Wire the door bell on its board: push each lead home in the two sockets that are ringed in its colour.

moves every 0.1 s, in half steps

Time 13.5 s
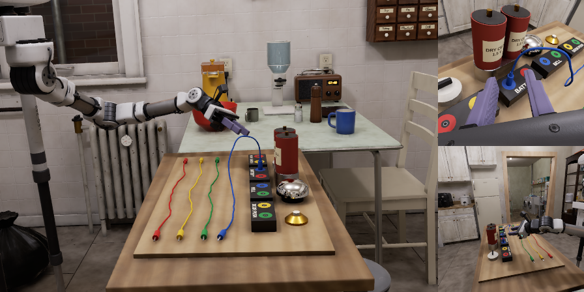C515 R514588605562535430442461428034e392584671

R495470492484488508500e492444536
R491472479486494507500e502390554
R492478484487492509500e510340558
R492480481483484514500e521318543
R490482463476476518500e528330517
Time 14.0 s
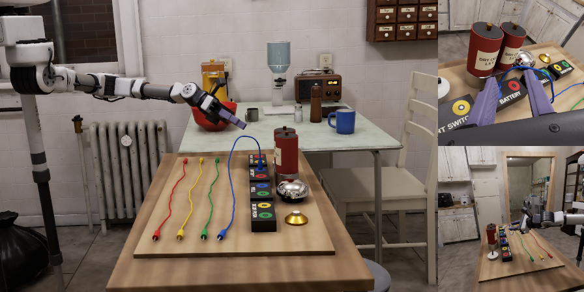C515 R512581601567531432453446430034e394553683

R488488434471474521500
R487494415470472524500
R486502399468470528500e575408451
R484504388469468532500e578446444
R483506379473468535500e582482439
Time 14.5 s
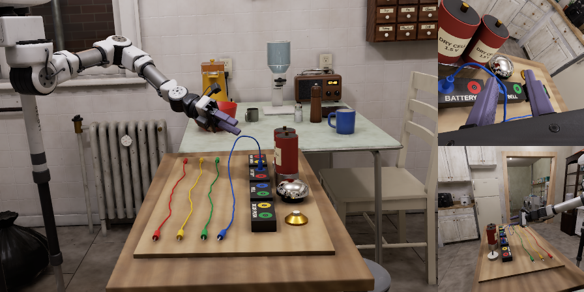C515 R509580579576530442485422440034e409526675

R483504375476470537500e583506436
R482506371480472539500e584530431
R483508372484476541500e583550422
R482508371486478545500
R483506375486480548500e572576410
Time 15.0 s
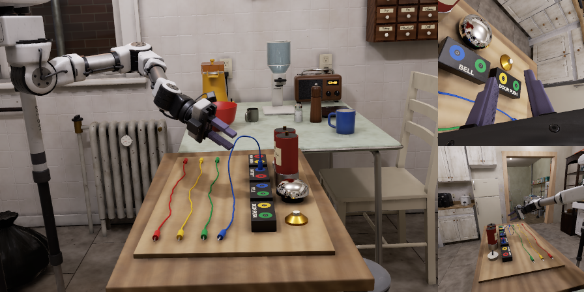C515 R505581546574548454527415455034e431531656

R483508382488484551500e565568402
R482520392490488554500e555536404
R484518403492492550500
R484522413492494550500e537496411
R487526422492494550500e528506419
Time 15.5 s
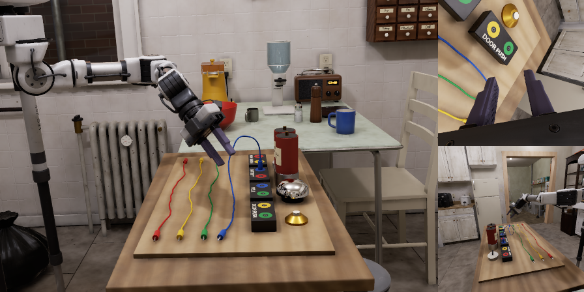C515 R500585519551574456566433466034e444540632

R488526427492496553500e524516420
R484528429492498558500e520522418
R486532431493498559500
R489534436493498559500
R488546441495500558500
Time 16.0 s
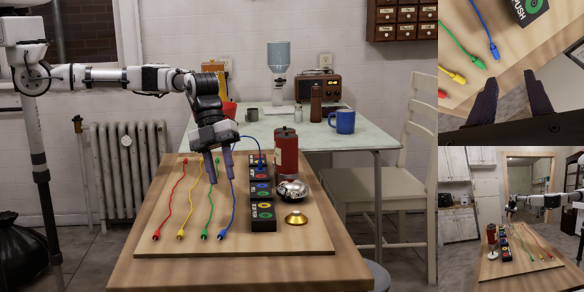C515 R497593501511587452592472471034e449546610

R491560453495502551500
R493574464497502540500
R499570479498500523500
R499556491499498510500e494522476
R500530500
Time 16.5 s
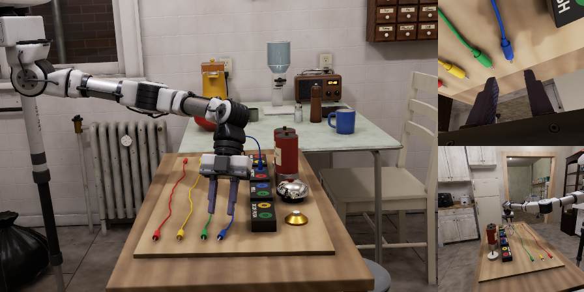C515 R495609493484585450596500471034e447557593

R500512500
hold
hold
R502514499500500500493
R502528496
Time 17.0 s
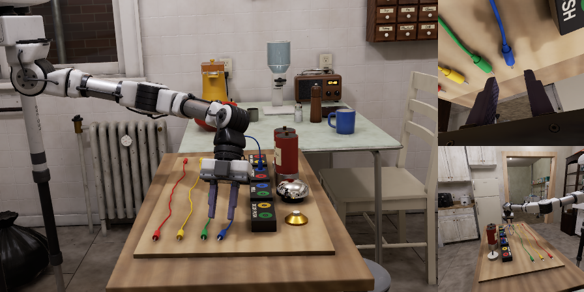C515 R495611493485585450596500471034e447557592

R501540497
R502540499
R500534500
R502526499
hold
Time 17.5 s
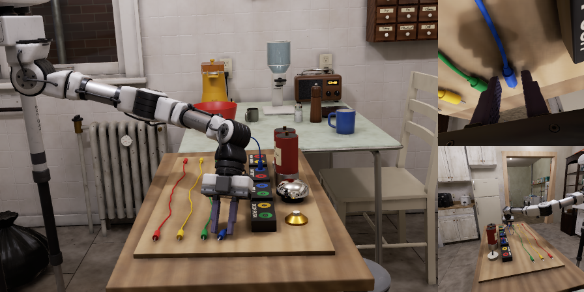C515 R496620493484585450596500471027e446562590

R500504500
hold
R500500500500500500473
R500500500
hold
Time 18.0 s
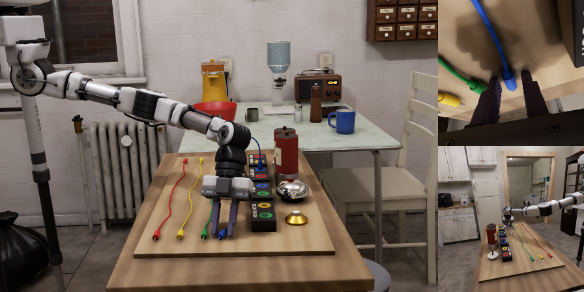C515 R496621493485585450596500471027e446562590

hold
hold
hold
hold
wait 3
R496480501
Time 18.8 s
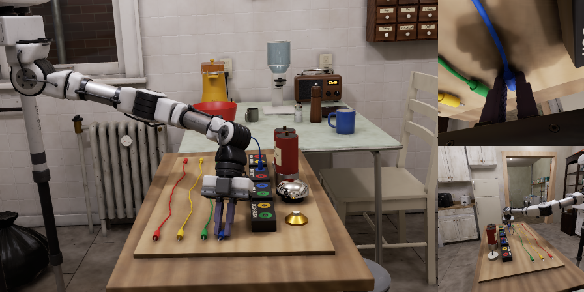C515 R496621493484585450596500471013e446562590

R491458501502498496500
R487430506509490492500e515454533
R484416515517484486500e517432541
R484412537528478481500e517410541
R485420560538474478500
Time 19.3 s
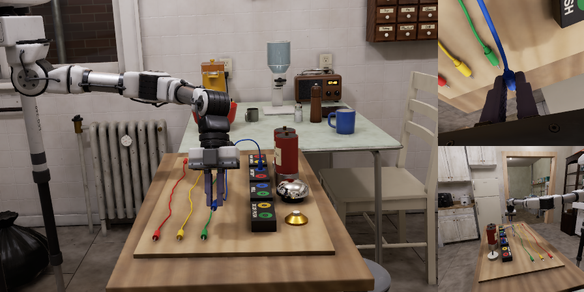C515 R492602497500592462598493483013e449549598

R489436586546476475500
R494456604551480476500
R501470614555486478500e497422514
R505476617559494481500e493424504
R507476617560504482500e492436503
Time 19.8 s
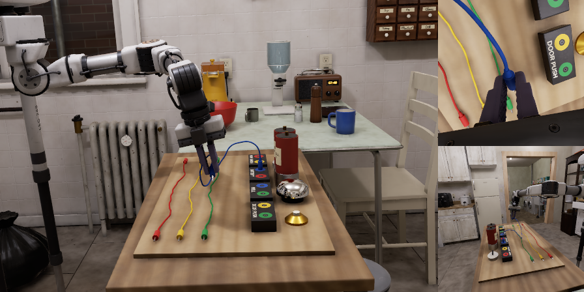C515 R491592524523597507597478488013e449528605

R506478615559510485500e491446504
R509480612556518487500e490448507
R511482608554524488500
R523488597553530489500
R536498584549534492500
